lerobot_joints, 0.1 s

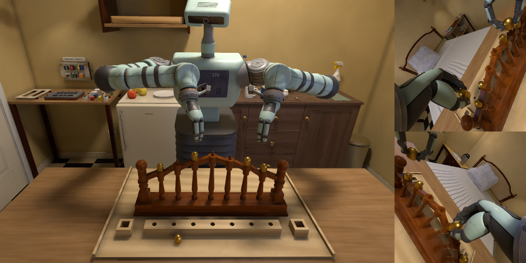R joints 90 50 -64 113 91 -98 100, 505 -54 275, 1 1 -100, 98 22 1, 13, tips 12 25 105, 20 51 106, 5 51 105. L joints 74 62 -48 114 94 -93 74, 518 153 277, -1 0 -100, -94 34 1, 14, tips 12 -26 105, 20 -52 105, 5 -52 105. Torso joints 249. Base. Camera 1186 -63 611, -91 2 -42, 1 100 1
{"right_j1.pos": 89.8, "right_j2.pos": 50.2, "right_j3.pos": -64.4, "right_j4.pos": 112.7, "right_j5.pos": 90.7, "right_j6.pos": -97.9, "right_j7.pos": 99.9, "right_grip.pos": 17, "right_thumb_x.pos": 11.9, "right_thumb_y.pos": 25.1, "right_thumb_z.pos": 104.6, "right_index_x.pos": 20.5, "right_index_y.pos": 51.3, "right_index_z.pos": 105.8, "right_middle_x.pos": 5.3, "right_middle_y.pos": 50.8, "right_middle_z.pos": 105.1, "left_j1.pos": 73.9, "left_j2.pos": 62.4, "left_j3.pos": -47.6, "left_j4.pos": 113.8, "left_j5.pos": 94.3, "left_j6.pos": -93.4, "left_j7.pos": 73.6, "left_grip.pos": 17, "left_thumb_x.pos": 12.3, "left_thumb_y.pos": -26.0, "left_thumb_z.pos": 104.6, "left_index_x.pos": 19.9, "left_index_y.pos": -52.4, "left_index_z.pos": 105.2, "left_middle_x.pos": 4.6, "left_middle_y.pos": -52.4, "left_middle_z.pos": 105.4, "t1.pos": 248.7, "forward.pos": 0.0, "left.pos": 0.0, "turn_left.pos": 0.0}

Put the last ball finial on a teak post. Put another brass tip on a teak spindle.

{"right_j1.pos": 85.9, "right_j2.pos": 55.5, "right_j3.pos": -62.4, "right_j4.pos": 111.7, "right_j5.pos": 89.3, "right_j6.pos": -94.3, "right_j7.pos": 93.4, "right_grip.pos": 0, "right_thumb_x.pos": 14.1, "right_thumb_y.pos": 37.5, "right_thumb_z.pos": 101.1, "right_index_x.pos": 19.2, "right_index_y.pos": 44.4, "right_index_z.pos": 103.9, "right_middle_x.pos": 5.1, "right_middle_y.pos": 46.1, "right_middle_z.pos": 103.2, "left_j1.pos": 77.1, "left_j2.pos": 53.1, "left_j3.pos": -50.9, "left_j4.pos": 110.2, "left_j5.pos": 90.3, "left_j6.pos": -96.4, "left_j7.pos": 79.4, "left_grip.pos": 0, "left_thumb_x.pos": 12.2, "left_thumb_y.pos": -37.0, "left_thumb_z.pos": 101.5, "left_index_x.pos": 19.0, "left_index_y.pos": -47.2, "left_index_z.pos": 103.8, "left_middle_x.pos": 4.6, "left_middle_y.pos": -47.0, "left_middle_z.pos": 103.4, "t1.pos": 248.4, "forward.pos": -0.1, "left.pos": 0.1, "turn_left.pos": 0.0}
